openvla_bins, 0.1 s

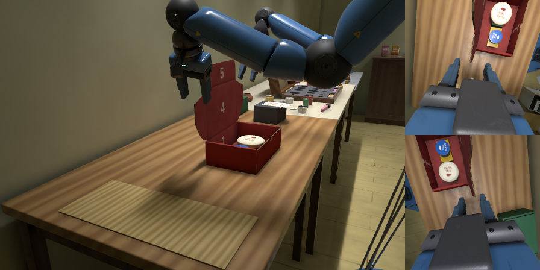R 159 -211 1172, -30 95 -1, -85 -27 44, 35. L -18 -106 863, 11 71 69, 89 24 -39, 57. Base. Camera 396, -2 -95 -31

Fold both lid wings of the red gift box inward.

126 129 128 127 129 125 95 126 129 130 128 130 129 146 128 128 128
